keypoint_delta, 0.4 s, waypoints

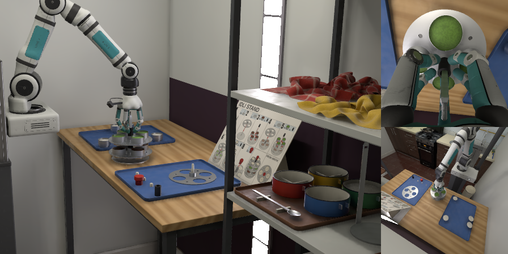R -248 568 2243, 0 100 0, 25 0 97, 34, tips 0 -25 146, 23 -8 146, 15 20 147, -15 20 146, -24 -8 146. Base. Camera 707, 0 24 97, 100 -2 0

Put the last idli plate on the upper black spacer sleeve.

R500486500499500496502500504t500499500i502499501m501501500r499501500l499499501 B500500500
